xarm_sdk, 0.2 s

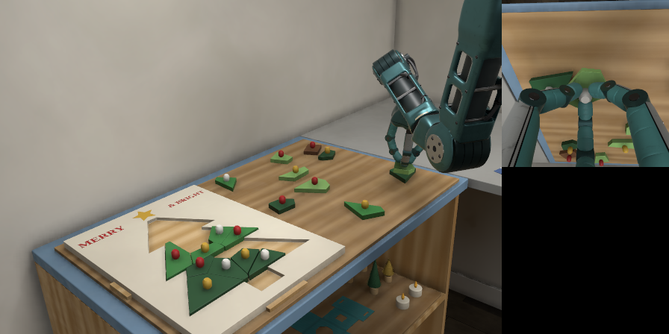R 370 -212 87, 13 -3 -99, 44 90 3, 10, tips 0 -13 152, 11 7 152, -12 7 152. Base. Camera -279 785 566, 72 -58 -39, -64 -76 -6
arm.set_servo_cartesian([369.8, -212.1, 87.3, 178.2, 7.1, 153.6])
arm.set_gripper_position(60)
arm.move_thumb(0.0, -13.1, 152.0)
arm.move_index(11.4, 6.6, 152.1)
arm.move_middle(-12.3, 7.1, 151.7)
base.move(0.0, 0.0, 0.0)

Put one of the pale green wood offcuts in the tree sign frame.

arm.set_servo_cartesian([426.3, -194.7, 112.0, 173.6, 16.5, 140.6])
arm.set_gripper_position(0)
arm.move_thumb(0.0, -1.3, 145.7)
arm.move_index(-4.6, -2.6, 142.1)
arm.move_middle(2.9, -1.4, 142.4)
